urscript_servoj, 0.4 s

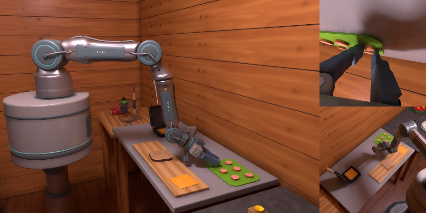R joints 9 83 87 0 -47 3, 741 -118 24, 82 -13 -56, 19 98 4, 24. Torso joints 454. Base. Camera 250 -1153 568, 20 95 -24, 98 -21 0
servoj([0.1656, 1.4567, 1.5136, -0.0030, -0.8148, 0.0523])
rq_move(187)
set_torso([0.454])
set_base([0.000, 0.000, 0.0000])

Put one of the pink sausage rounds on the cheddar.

servoj([0.1655, 1.4443, 1.5273, -0.0029, -0.8158, 0.0523])
rq_move(188)
